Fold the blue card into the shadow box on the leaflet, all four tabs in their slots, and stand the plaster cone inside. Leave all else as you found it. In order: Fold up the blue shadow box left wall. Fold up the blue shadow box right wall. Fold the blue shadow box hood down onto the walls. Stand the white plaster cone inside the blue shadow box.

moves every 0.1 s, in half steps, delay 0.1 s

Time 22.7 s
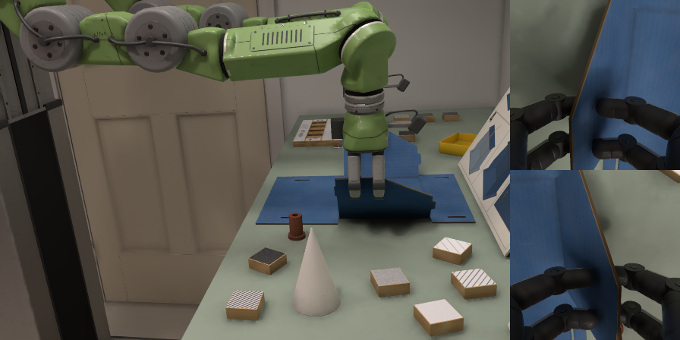C518 R540582451502600509480509402000t518493625i518509629m482509628r482495620e462513458 L555582523498600490481490402001t518508626i518491629m482491628r482506621e481515550

R507492545491498503500 L488492459511502498500r500491503
R505498544492498502500r500510503 L488498459509502497500
R504504538493498500500t500506496 L489504462507502497500
R502508530493498500500r500512501 L491508470507502497500t500493495r500489500
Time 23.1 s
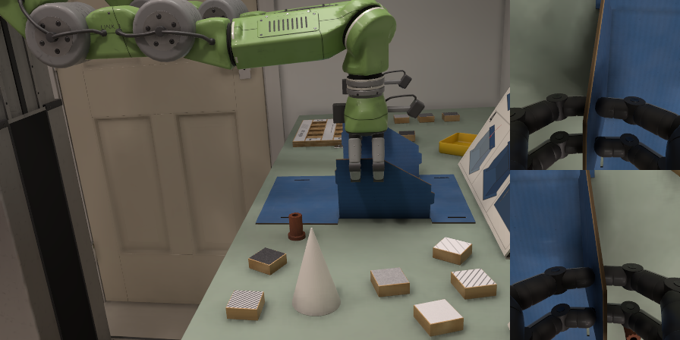C518 R541579459500600503480503402000t518492626i518507628m482507627r482492625e465510464 L553579516500600497481497402000t518508626i518493627m482492627r482508625e481511544

R501510520i500480483m500482485r500516493e502500511 L493508481506500499500i500518485m500517486r500485492e500506486
R498510513497500501500i500482484m500483486r500518489e502508508 L494510491i500517486m500516487r500483489e500506493
Rr500518488e499508504 Le501506496
hold
